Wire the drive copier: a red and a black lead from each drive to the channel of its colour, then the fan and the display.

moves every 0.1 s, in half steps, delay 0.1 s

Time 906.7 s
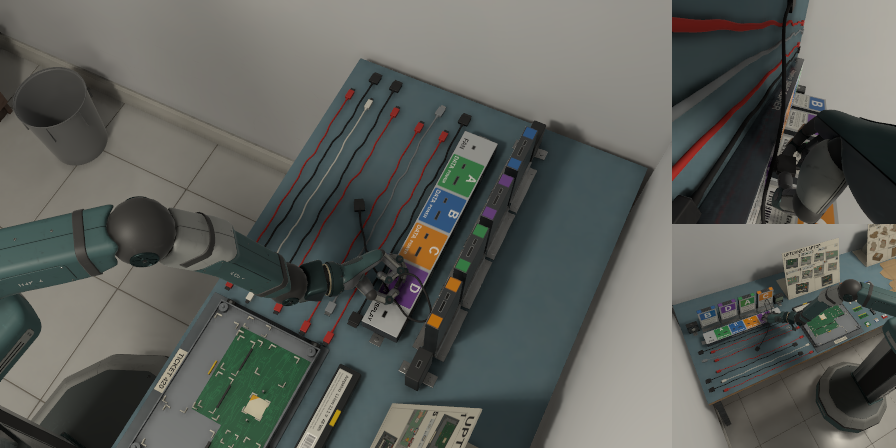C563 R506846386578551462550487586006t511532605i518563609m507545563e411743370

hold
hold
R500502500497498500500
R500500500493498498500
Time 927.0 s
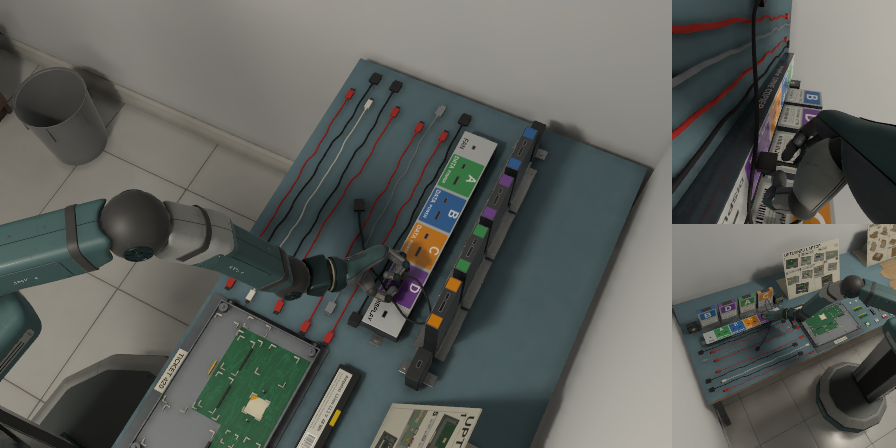C563 R507842386573559464554484582005t517530606i518559606m507543573e411737369

Rt502514494i502489495m500500497
Rt502514494m500500497
Rt502514494i502490495m500500497
R503500503i502490495m500500497
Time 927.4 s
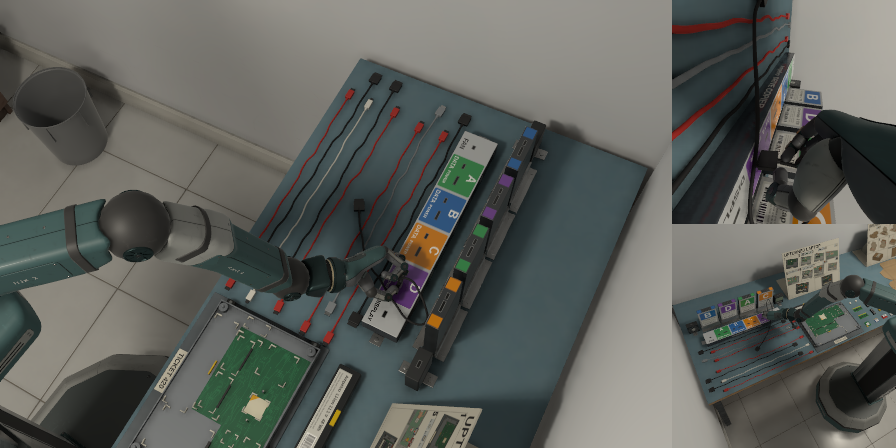C563 R506842386572559464554484582002t517533606i519556606m507543569e411736369

Rt500503500i499503502m499500505
R504502504i499504502
R503506503
R501510501t501504498
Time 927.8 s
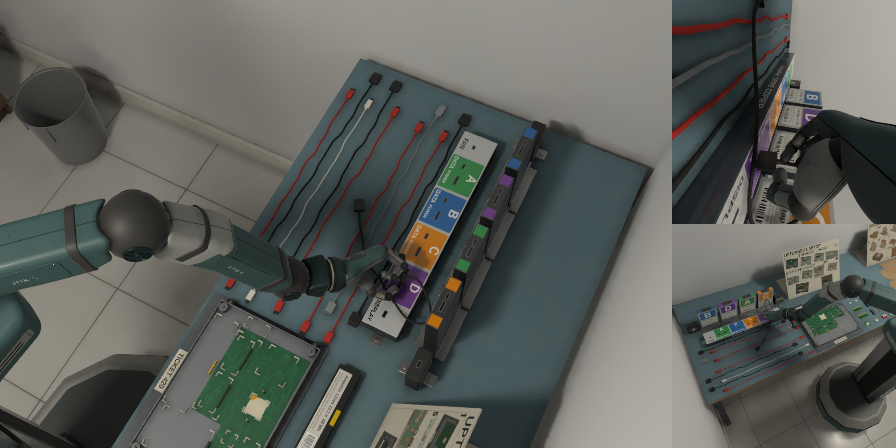C563 R507842386572559464554484582003t516533608i518559609m506543573e411737370

R503512500t502505498
R503512500i500499499
R501516501t503506498
R501520501t503505498i501496498
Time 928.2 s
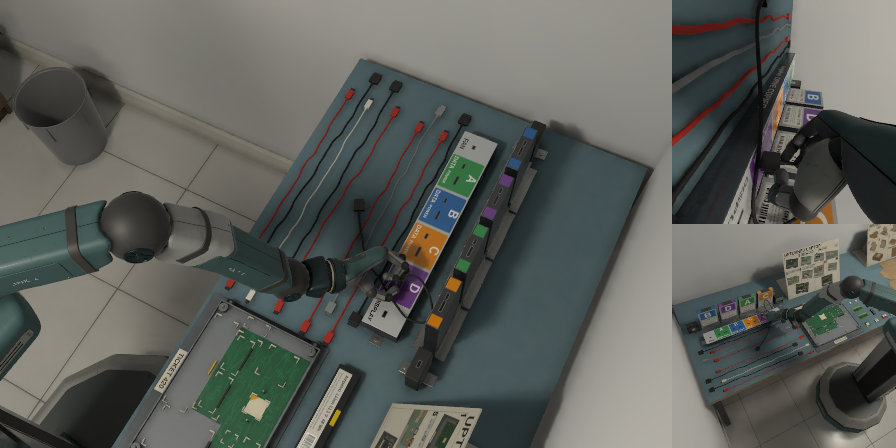C563 R507843386573558464554483582004t516533607i518560608m506543574e411738370

R500524500t503508496i502492497m500500498
R500528500t503513493i502488494m501500497
R499530499t504516492i503486493
R499532499m500500497
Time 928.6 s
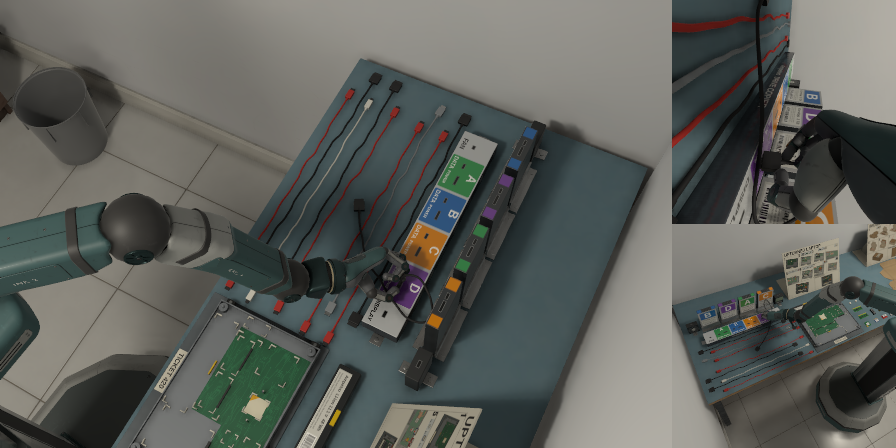C563 R507843386573558464554482582004t515532607i518560607m506543572e411739369

Rm500500497
Rm500500497
Ri499492498m500500497
R493534495t503508496i498496500m500500497
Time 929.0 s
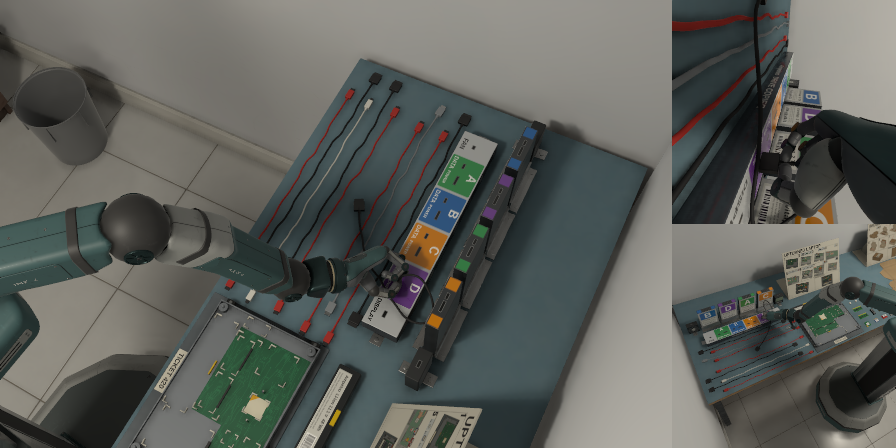C563 R507843386573558464554482582000t516539604i522553602m507543568e411739370

Rt503507497i498496501m500500497
Rt503505498i499497502m500500497
Rt503503499i500498502m500501498
Rt503502500i500499503m500501498
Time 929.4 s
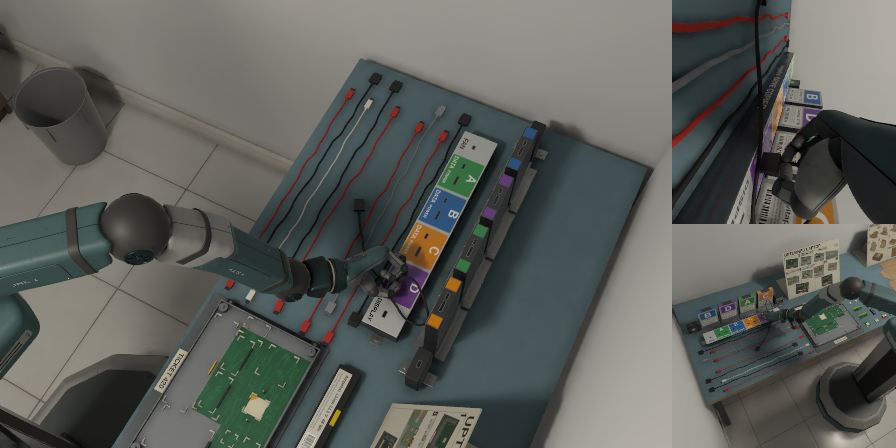C563 R507843386573558464554482582000t515539604i520553603m506544564e411739370

Rt503500501i499501504
Rt503499501
Rt503499501i499502504m500500501
R496530496m500500502
R496522496t503497502i499505504m500498503
R496512496t503493502i498509504m500499507
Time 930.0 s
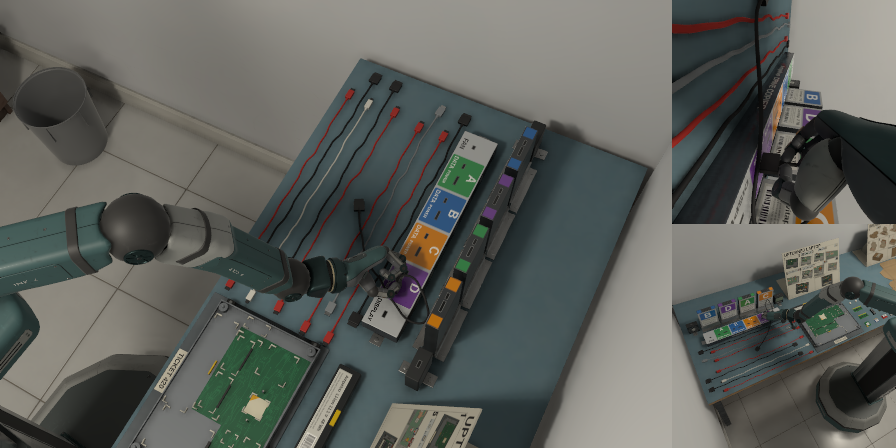C563 R507843386573558464554482582000t515538604i520553603m507544564e411739370

R497504494t503491503i498510504m500500505
R497496494t503490504i498510504m500500505
Rt504491503m500500504
Rt504494500i500502500m499501508
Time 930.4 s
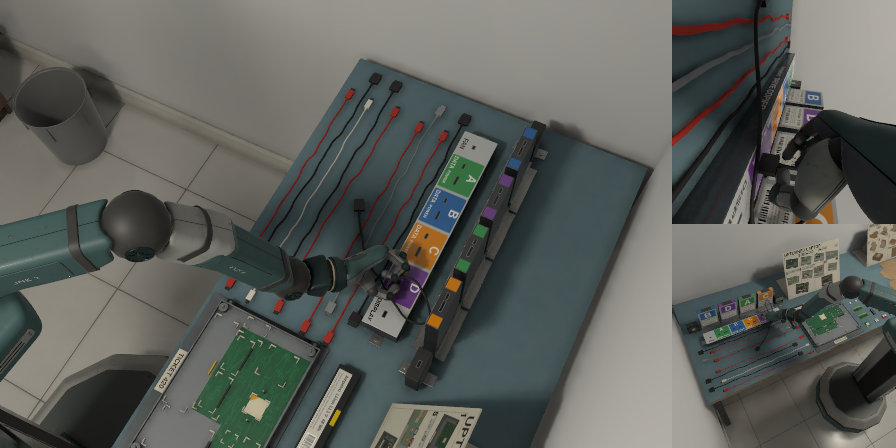C563 R507842386572559464554484582008t516531607i518564608m507543570e411737370

hold
Rt502499499m499501506
Rt500502500i500499500m500501503
Rt499503500
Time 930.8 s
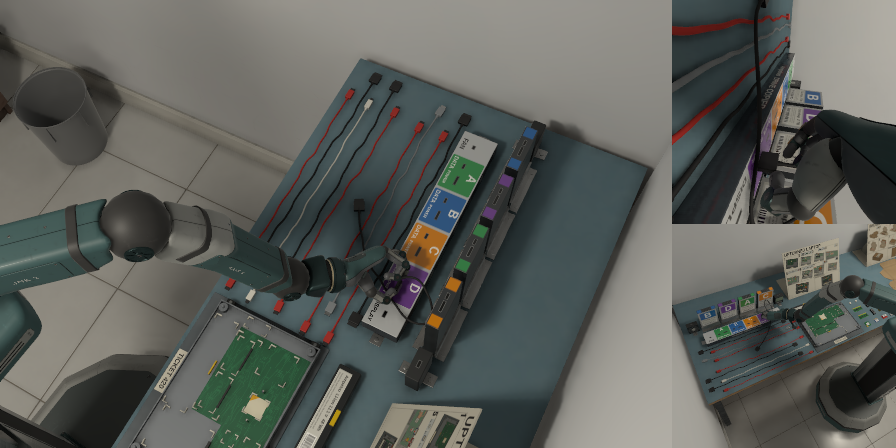C563 R506842386573559464554484582013t519526607i518566608m506544577e411737369

Rm500500501
hold
R501500499
Rm500500499
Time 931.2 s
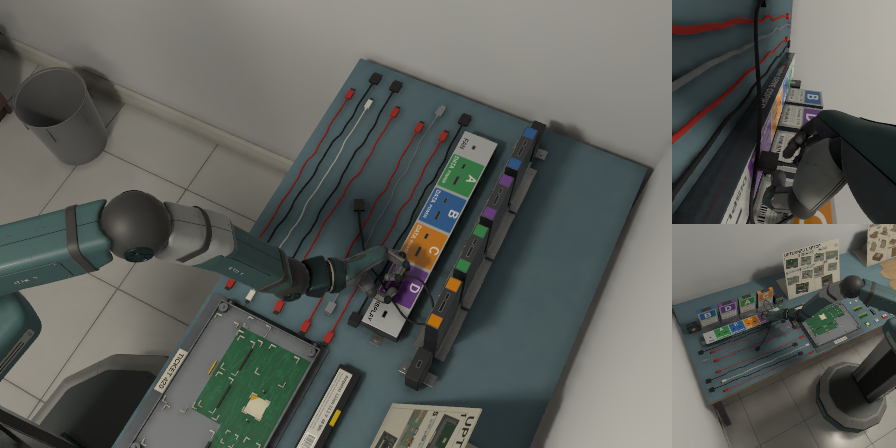C563 R507842386573558464554484582010t518529607i518565608m506544578e411737369

hold
Rm501500498
Rm501500498
Rm501500498
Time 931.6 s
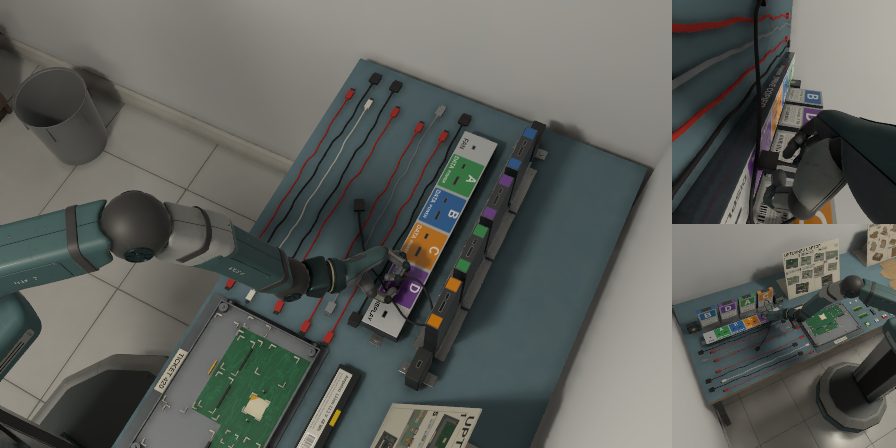C563 R507842386573558464554484582009t518530607i518565608m506544576e411737369

Rm500500498
R500498500t500499500i500501500
R490488504
R480476511500498500500
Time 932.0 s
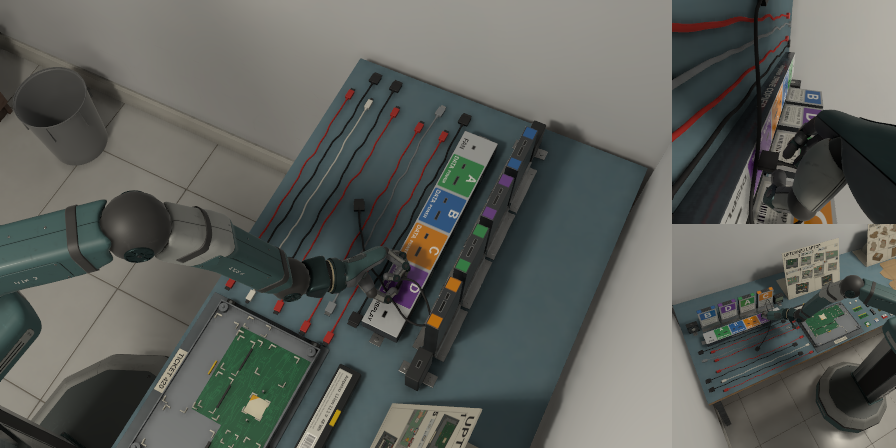C563 R507842386573558464554484582010t518529606i518565608m507544574e411736370

R467462517500496500500
R460450521503496500500
R454452521511500506500
R451462518519504512500
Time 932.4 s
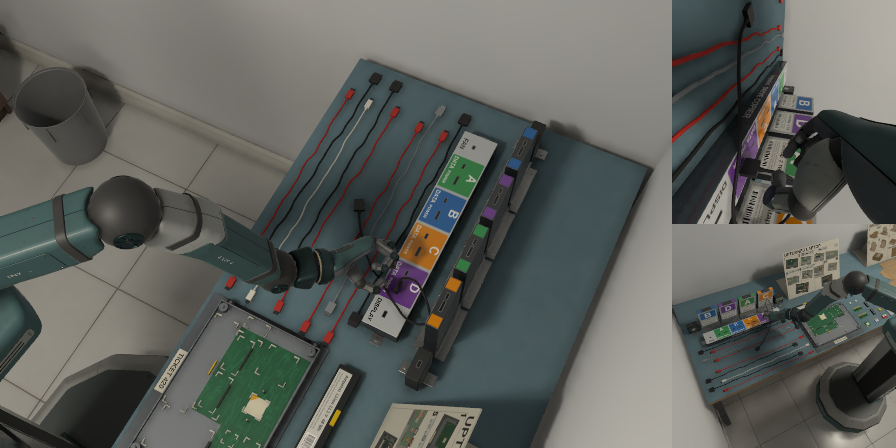C563 R499833390573559467553482583010t518529606i518565608m507544574e408724372

R460482510525510518500
R473500503526514519500
R480512499528516521500
R483514499529518520500
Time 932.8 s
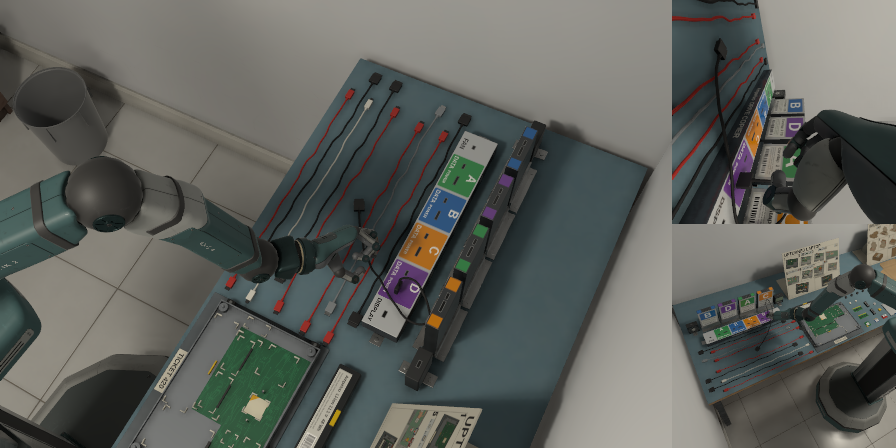C563 R491831392562573473561475575010t518529606i518565608m507544574e406717372

R485514498528518518500
R485514498526518519500
R485512498526520519500
R485512498526520519500
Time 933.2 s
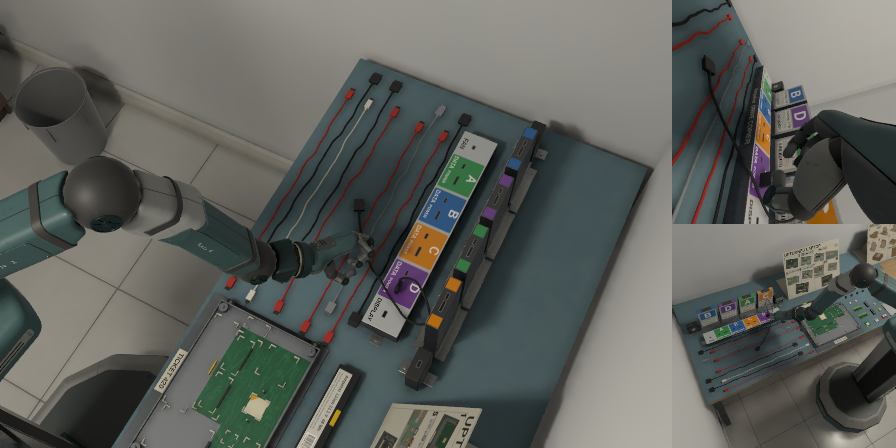C563 R487834392548586482575471560010t518529606i518565608m507544574e406716371

R485512498526520519500
R485510498525522518500
R485510498525522518500
R485510498525522518500
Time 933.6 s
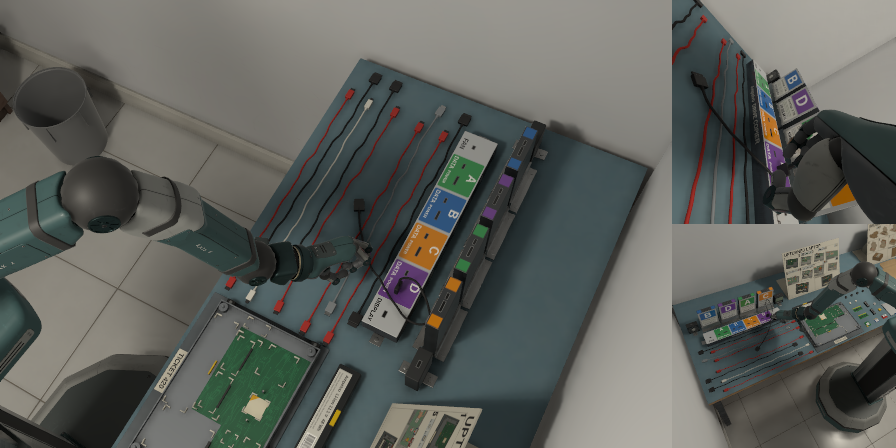C563 R483837392534594494586472542010t518529606i518565608m507544574e406715370

R486508497525522518500
R486506497523524519500
R486506497523524519500
R486506497523524516500
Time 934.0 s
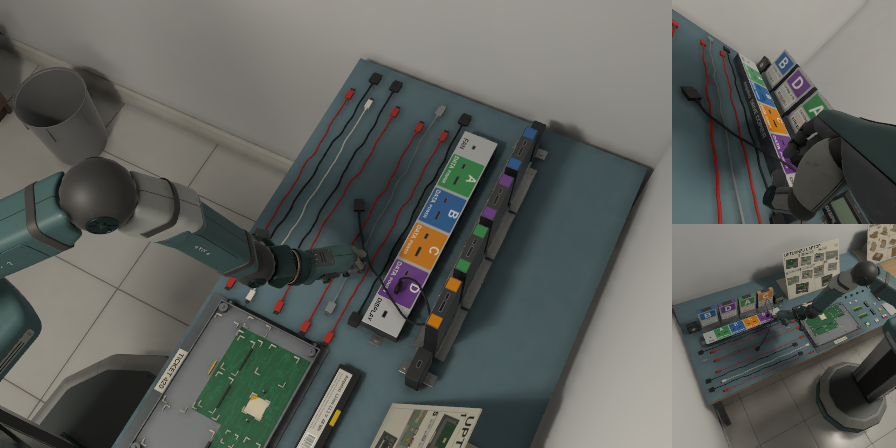C563 R479839392520598507595479521010t518529606i518565608m507544574e406714369

R486506497522524515500
R486506497522524518500
R486506497522526518500
R486504497521526516500
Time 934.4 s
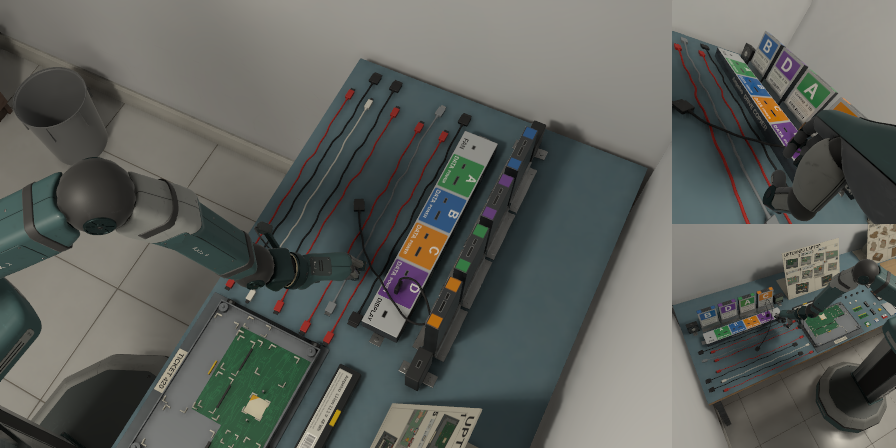C563 R476840392511597520599489500010t518529606i518565608m507544574e405713369

R486504497521526516500
R487504495521528516500
R486504494521528516500
R486502494518528516500
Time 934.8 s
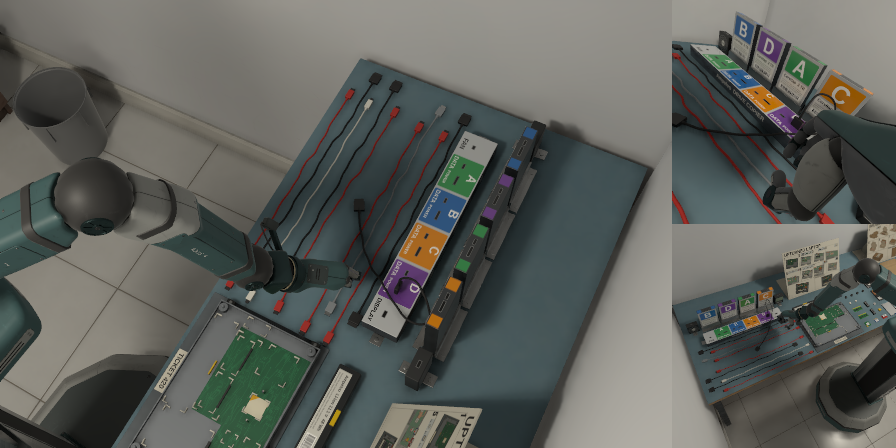C563 R473841391505594533598503479010t518529606i518565608m507544574e405712368

R489502494518528516500
R490502493518530516500
R488502492518530516500
R488502492516530515500
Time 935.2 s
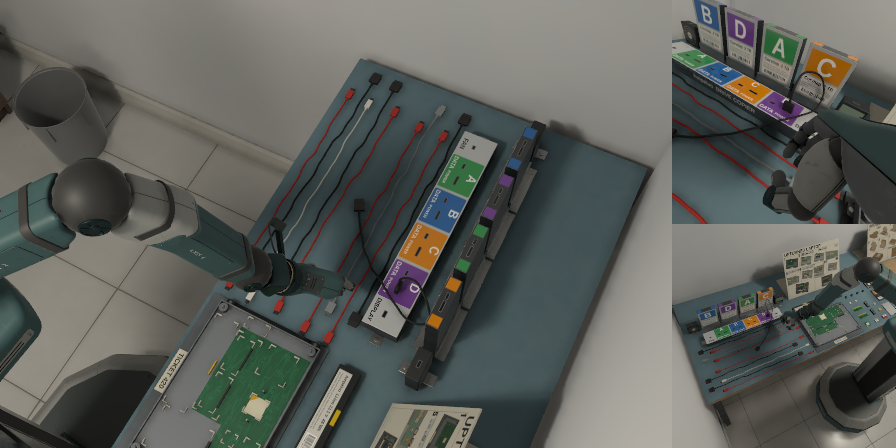C563 R470841391502589545590518460010t518529606i518566608m507544574e405711367

R489504491516530515500
R489504491514530515500
R492502494510518510500
hold
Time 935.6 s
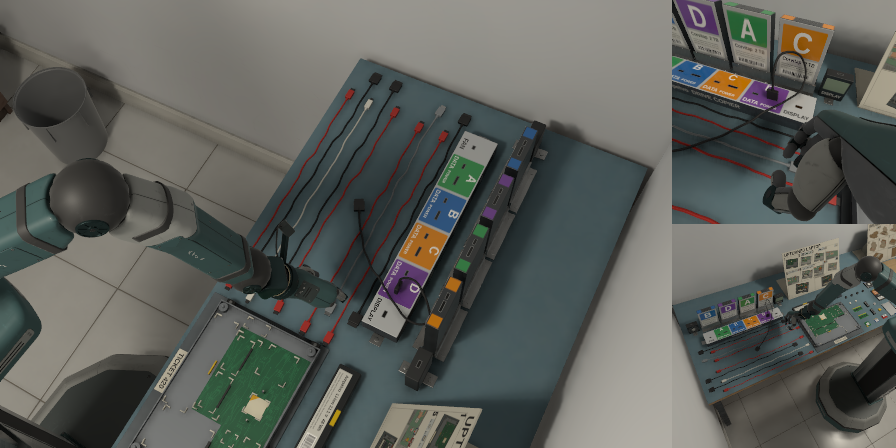C563 R468842389504584555577532445010t518529606i518566608m507544574e405710367

hold
R500500500500500500500
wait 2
B504500501
B512500503
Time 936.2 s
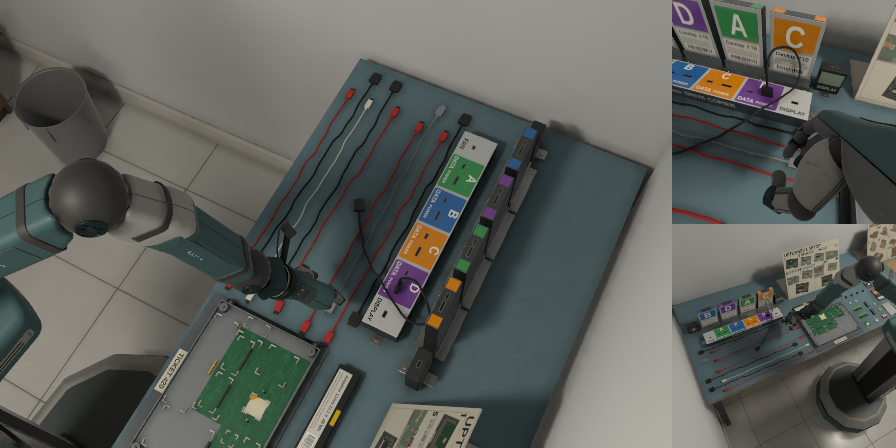C563 R468842390504583555576533444010t518529606i518566608m507544574e405710367

B522500505
B531500507
B539500509
B546501511
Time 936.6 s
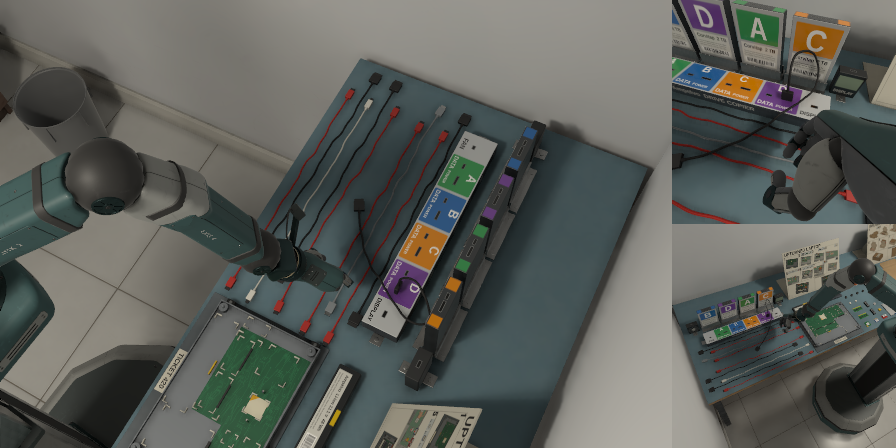C563 R473842403503583555577533446010t518529606i518566608m507544574e411710379

B553501513
B559501513
B564501513
B568501515
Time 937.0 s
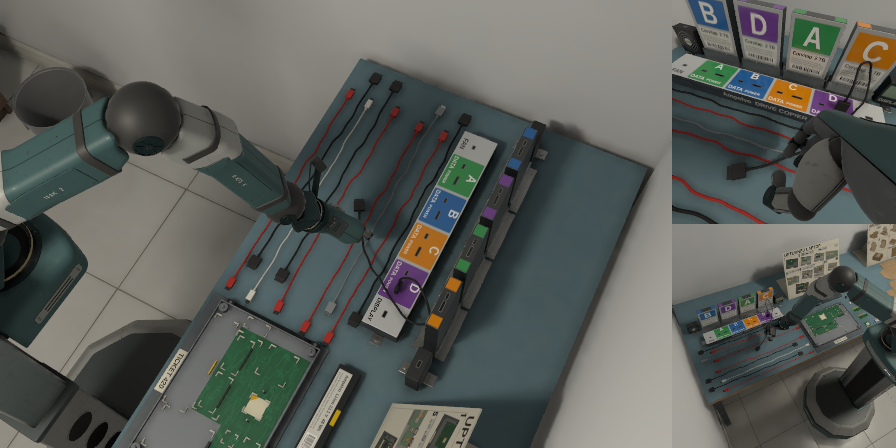C563 R484842430500583555579533449010t518529606i518566608m507544574e422710403

R500500500 B571501516
B571501516
B571501516
B569501516
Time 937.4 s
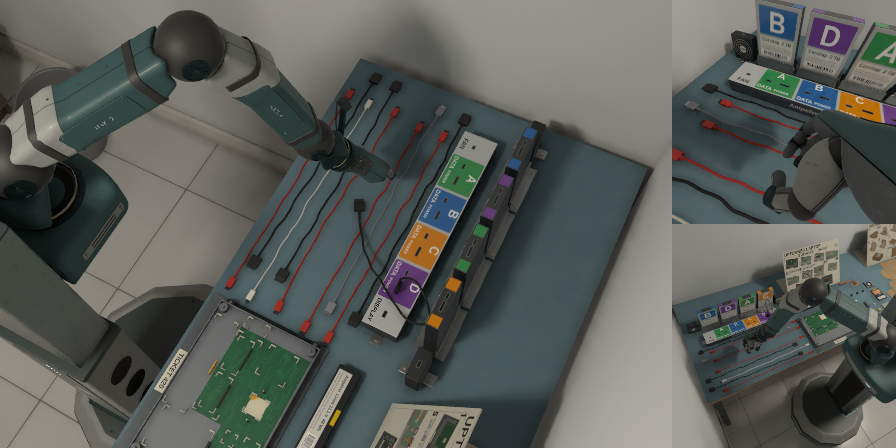C563 R495842463498584555582533453010t518529606i518566608m507544574e435710434

B566501515
B562501514
B557501513
B551501511
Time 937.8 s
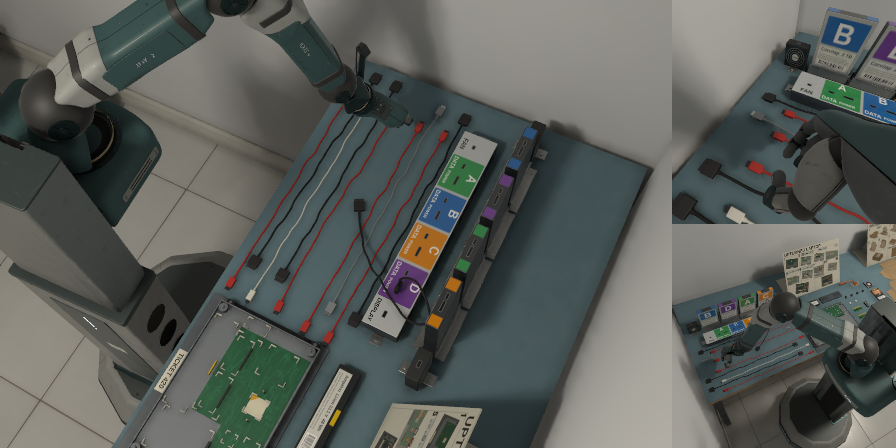C563 R504842494495584555584533456010t518529606i518566608m507544574e445710462

B544500509
B536500507
B527500507
B518500505
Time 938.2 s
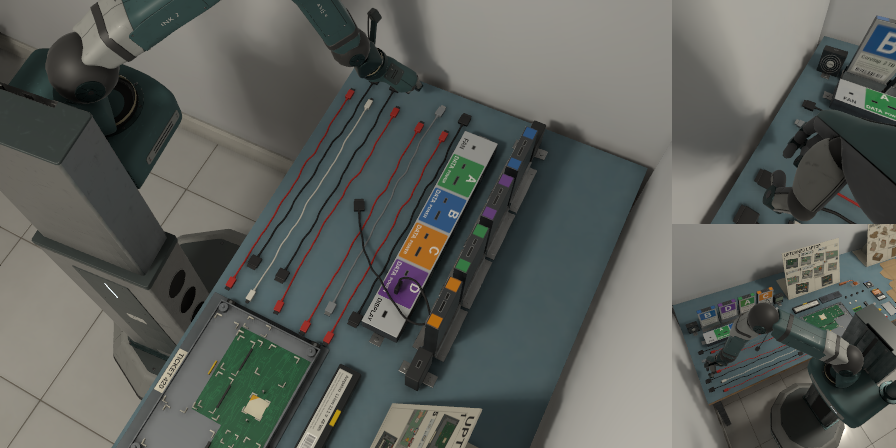C563 R509842512494584555585533458010t518529606i518566608m507544574e451710478

B509500503
hold
hold
hold
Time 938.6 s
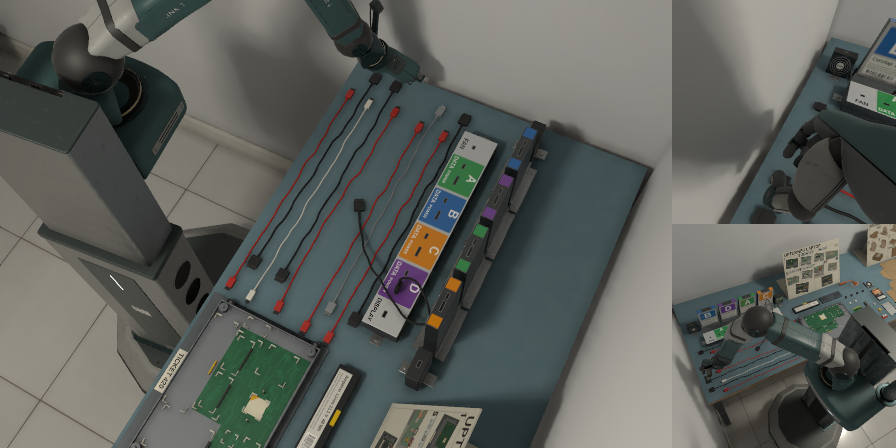C563 R509842514494583555585533459010t518529606i518566608m507544574e451710481

hold
hold
hold
R467520485500492488500t500499500
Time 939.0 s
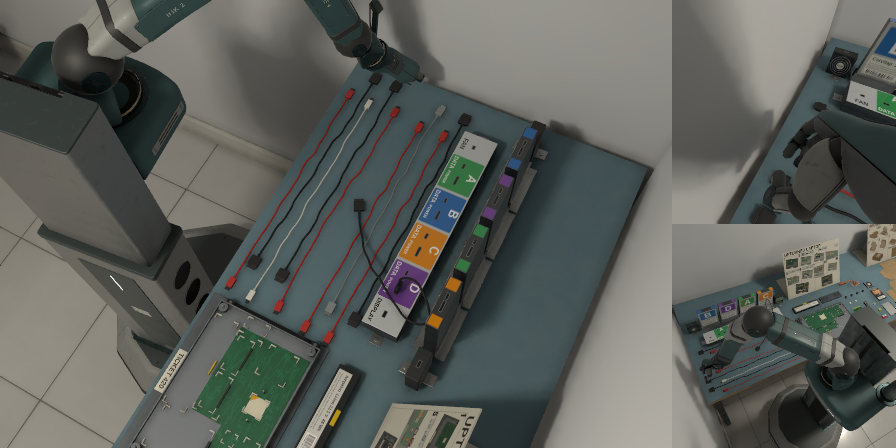C563 R509842514494583555585533459010t518529606i518566608m507544574e451710481

R433538474499484477500
R416538468499482472500
R413526468498482471500
R419514469497484473500
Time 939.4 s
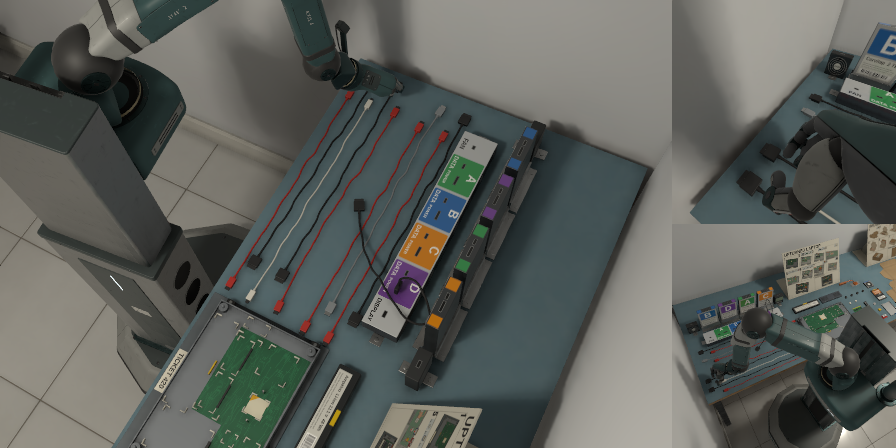C563 R493849508503585553594516470011t518528606i518566608m507544574e453714481

R425504472498488478500
R438496478498490482500
R452494483498492485500
R473496491499496491500
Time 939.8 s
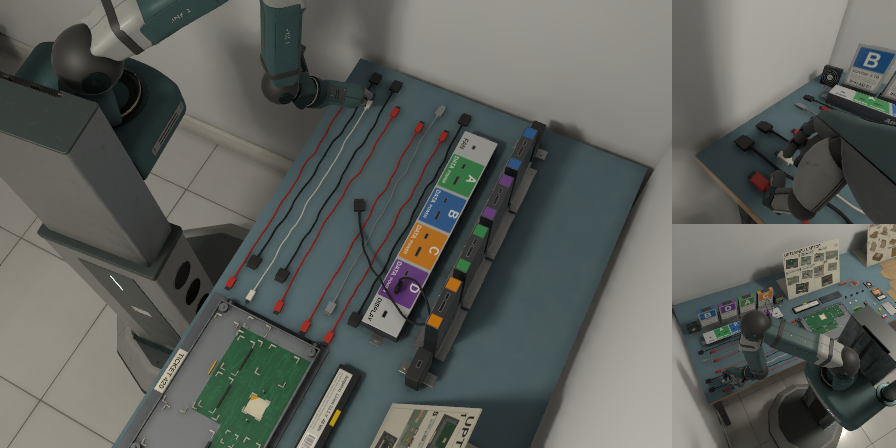C563 R480848502511585552597501477011t518528606i518566608m507544574e454718482

hold
R498502501500500500500
R501500502
R502504503
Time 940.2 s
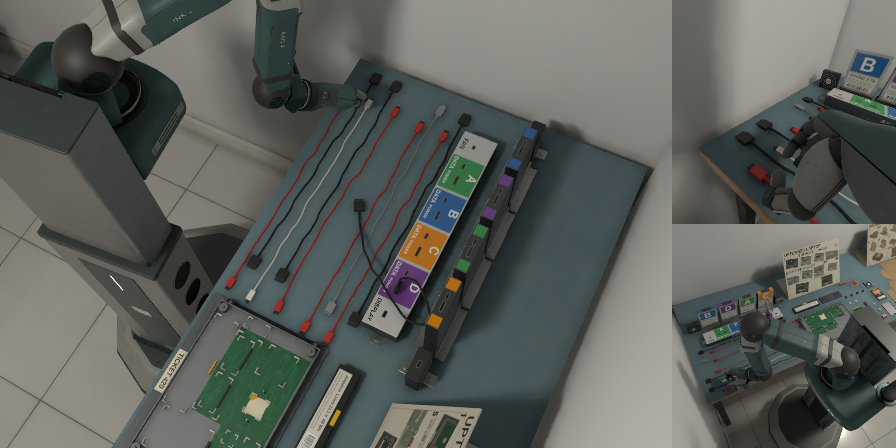C563 R479848502512585552598500478011t518528606i518566608m507544574e454718482

R508524521504500500500
R512546537509500499500
R510550539508498497500
R507538529506498498500
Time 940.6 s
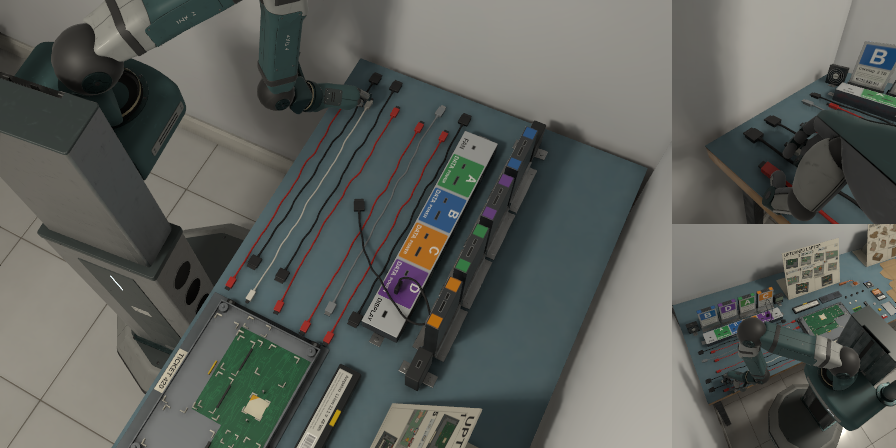C563 R481856508512582556598500478011t518528606i518566608m507544574e455727486

R502520515
R500508504i500501500
hold
Rt499505500i500496500
Ri500496501
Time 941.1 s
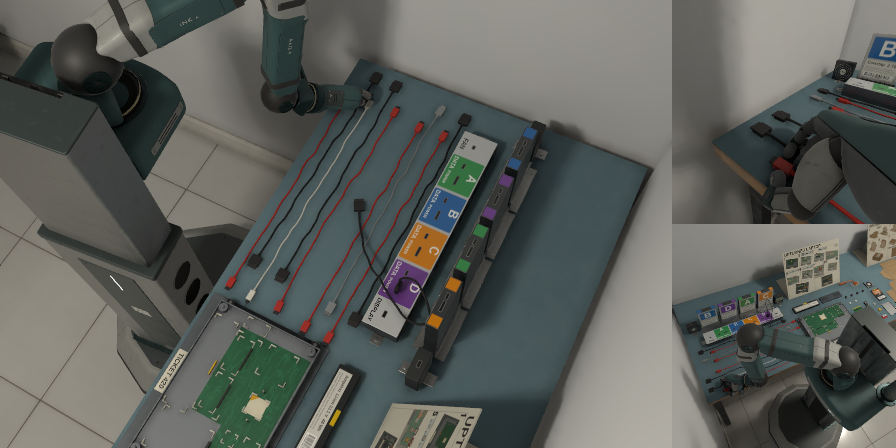C563 R482858510513581557598500479011t518528606i518565607m507544574e455730487

hold
Ri500496500
Ri500495500
Rt500502500
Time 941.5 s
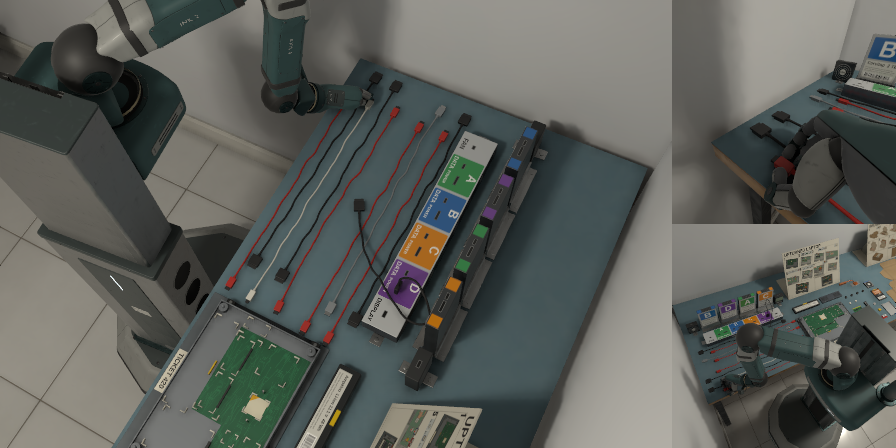C563 R482858510513581557598500479005t518533606i518562608m507544574e455730487

Rt500497500i501495500
Rt500501499i500498499
Rt500506497i501494497m500500498
Rt501511496i502491495m500500497
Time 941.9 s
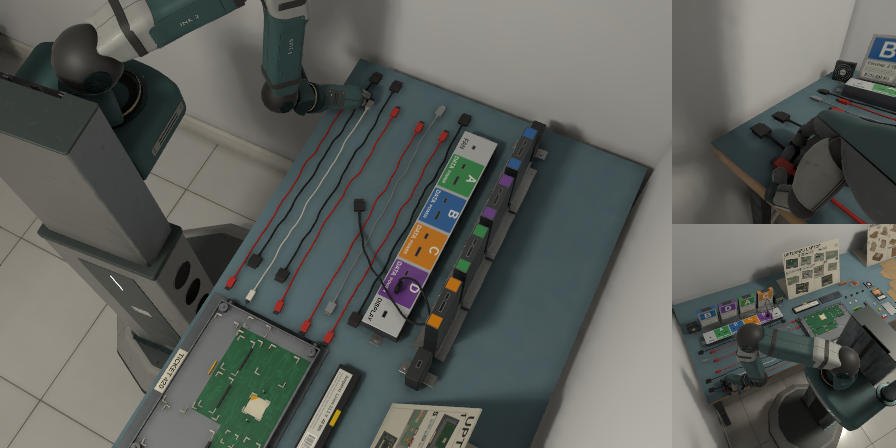C563 R482858510513581557598500479004t518532606i518560607m507544574e455730487

Rt501511496i502490495m500500497
Rm500500497
Ri501489495m500500497
Rm500500497
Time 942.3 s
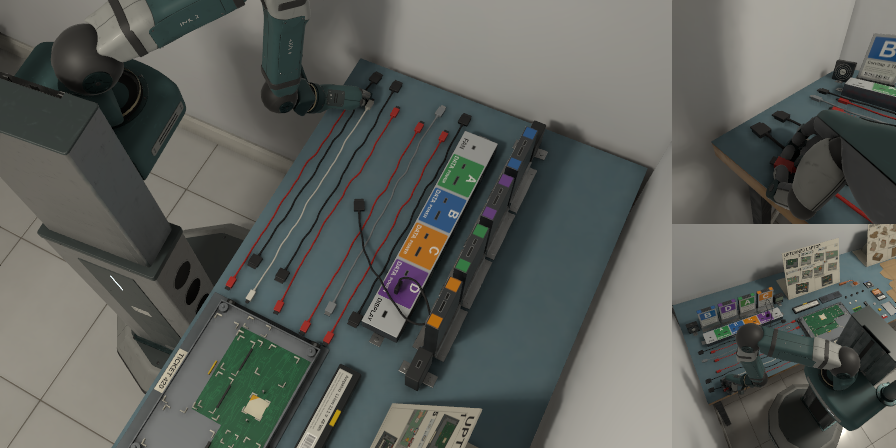C563 R482858510513581557598500479002t518535605i519560607m507544570e455730487

Rm500500497
hold
Rt501510495m500500497
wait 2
Rm500501498
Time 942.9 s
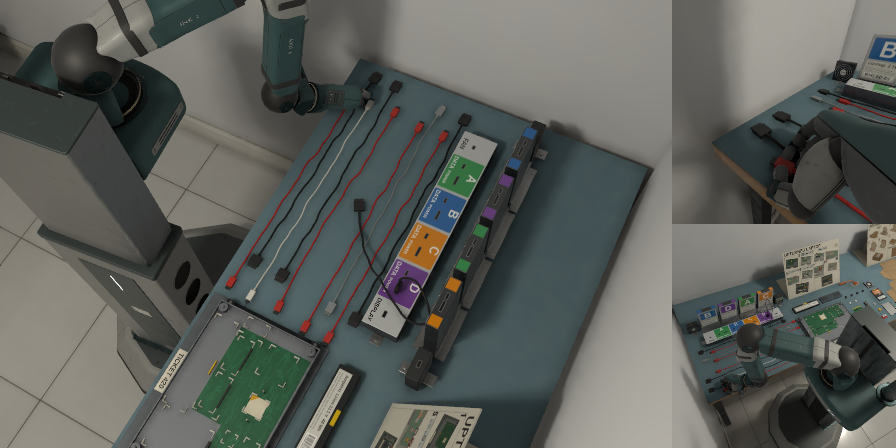C563 R482858510513581557598499479002t518535606i518560607m507544564e455730487

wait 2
R497488499
R498470497
R500448493500502500500t501509496i502490495m500500499
R503434486500504500500t500505498i501493497
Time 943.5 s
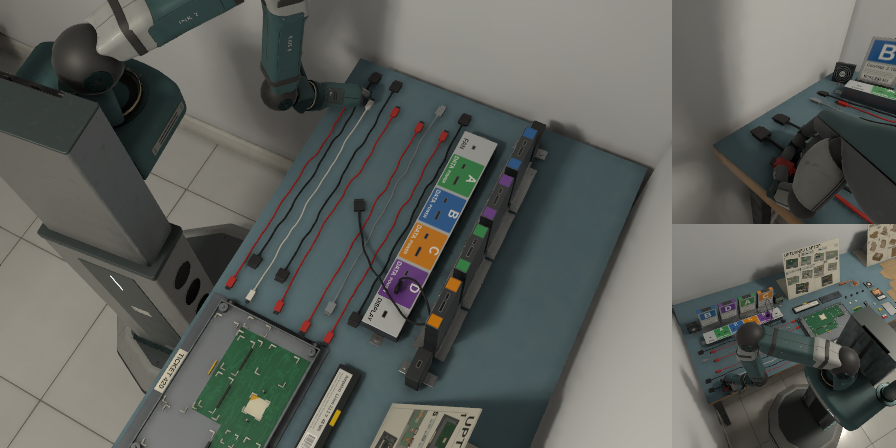C563 R482854510513581557598500479002t518535606i518560608m507545563e454724486

R515430467500508500500t500504498i501494497
R528430447500514500500
R536434430500518500500
R536440423500520500500
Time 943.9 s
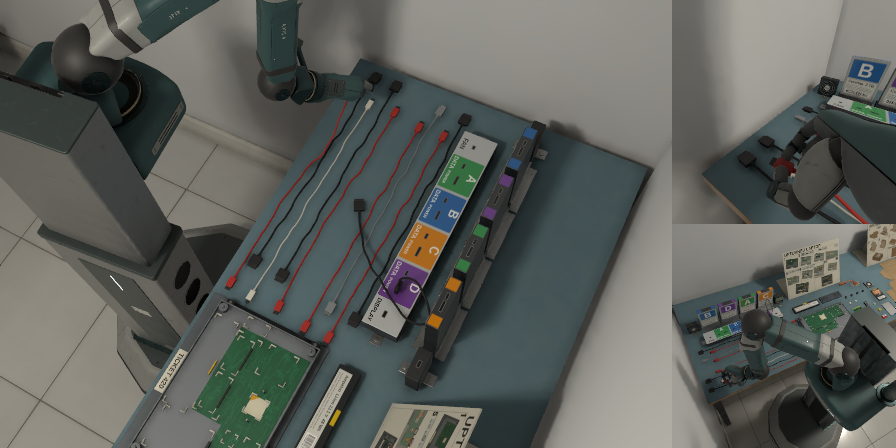C563 R486839501517581556596500471002t518534606i518559608m507545563e452709477

R533444418500522500500
R530446412500522500500
R525448408500522500500t501505498
R518448408500522500500
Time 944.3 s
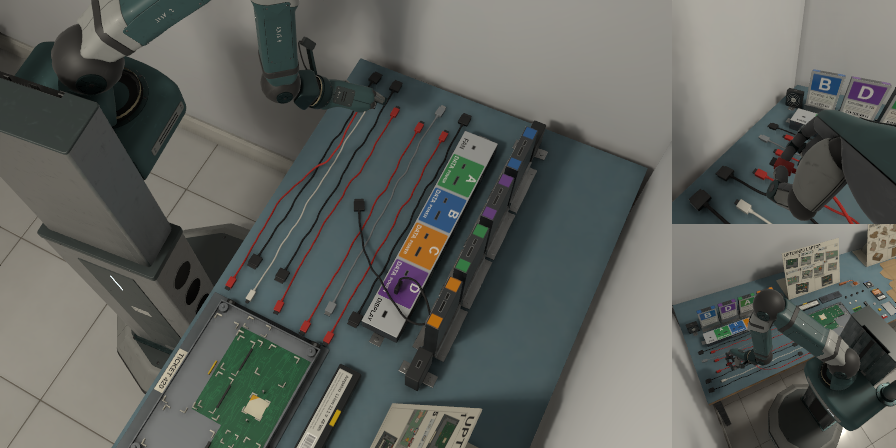C563 R493827483526581552590500456002t518534606i518559608m507545563e449697464

R512448407500522500500t501504498
R508452412500522500500t500506498i501494497
R503470441500514500500t500507497i501493496
Rt500506497i501494497
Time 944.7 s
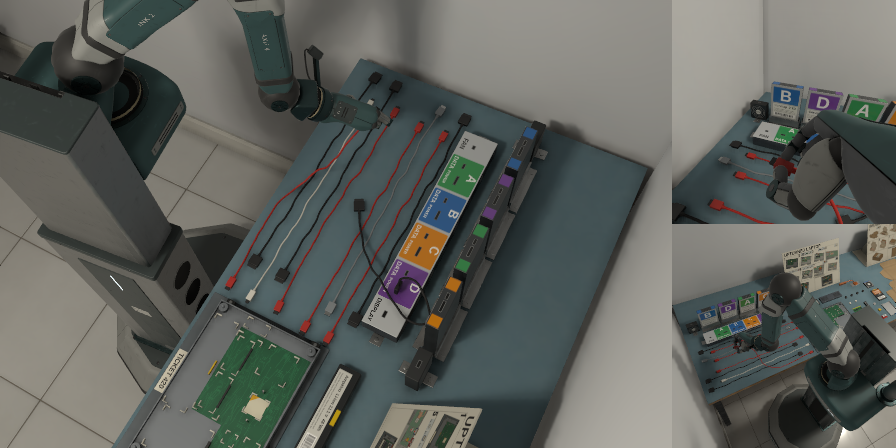C563 R496816465534581548582500442002t518534606i518559608m507545563e443688454

Rt501504498i501495498
hold
hold
Ri501495497
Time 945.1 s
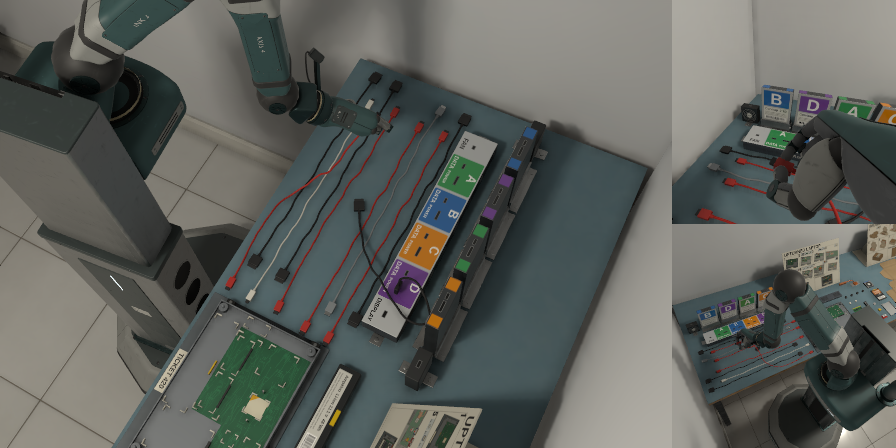C563 R496816464534581547581500442002t518534606i518559608m507545563e443688453

hold
R499500498
R499500498
hold
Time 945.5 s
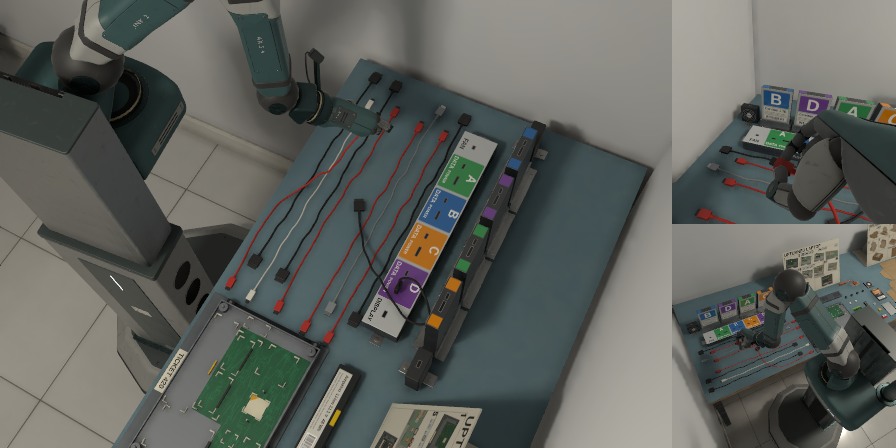C563 R496816464534581547581500442003t518534606i518559608m507545563e443688453

hold
B497500500
B490500500
B479500500
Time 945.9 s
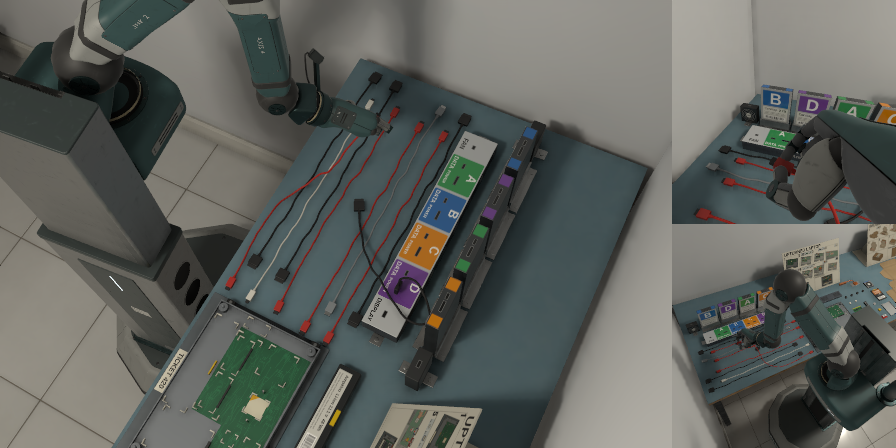C563 R495816463534581547581500442003t518534606i518559608m507545563e442688452

R498498497500500500500 B467500500
B457500500
B448500501
B442500501
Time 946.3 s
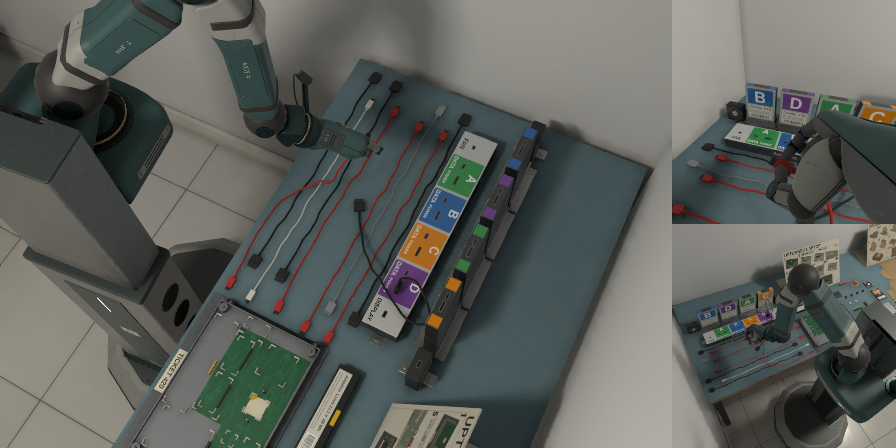C563 R488816447534581547581500442003t518534606i518559608m507545563e435688436

B437500501
B433500501
B432500501
B433500501
